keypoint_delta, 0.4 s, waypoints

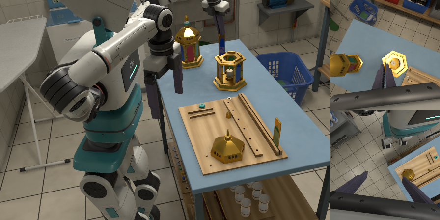R -53 580 855, 0 100 0, 50 0 87, 128. L 203 704 1603, 20 97 17, 67 0 -74, 6. Base. Camera 982, -6 58 81, 99 10 0

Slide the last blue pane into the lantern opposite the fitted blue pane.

R500500500 L500570500496500505504500496
